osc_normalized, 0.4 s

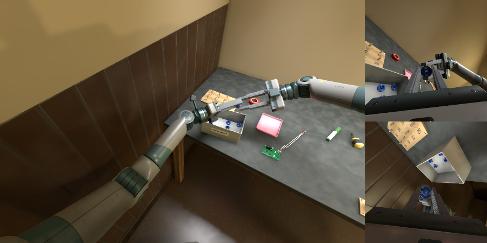R 693 -330 1002, 21 86 -46, -89 -2 -45, 36. L 695 -311 1006, 30 -95 4, -44 -10 89, 36. Camera 136 -10 1515, 68 -6 -74, -9 -100 0

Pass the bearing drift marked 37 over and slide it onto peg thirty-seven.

[0.000, -0.007, 0.004, 0.000, 0.000, 0.000, 0.60, -0.005, 0.005, 0.001, 0.009, 0.000, -0.002, 0.14]
